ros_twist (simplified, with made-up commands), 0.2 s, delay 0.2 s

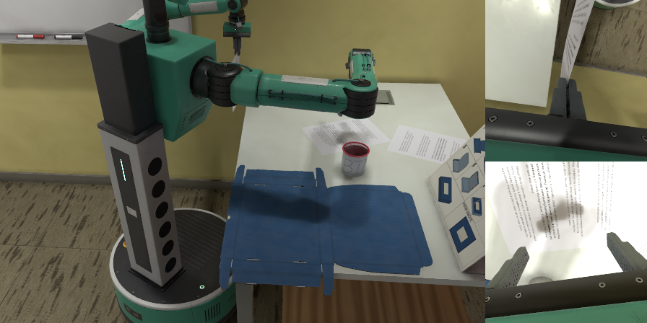R 557 -488 130, 1 0 -100, 84 -55 1, 110. L 536 43 250, -1 1 -100, -51 86 1, 2. Base. Camera -950 -1055 1030, 65 48 -59, 58 -82 -2

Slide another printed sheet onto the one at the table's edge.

right_twist: {linear: {x: 0.000, y: 0.000, z: 0.000}, angular: {x: 0.00, y: 0.00, z: 0.00}}
right_gripper: {position: 0.110}
left_twist: {linear: {x: 0.000, y: 0.000, z: 0.000}, angular: {x: 0.00, y: 0.00, z: 0.00}}
left_gripper: {position: 0.000}
cmd_vel: {linear: {x: 0.000, y: 0.000}, angular: {z: 0.00}}
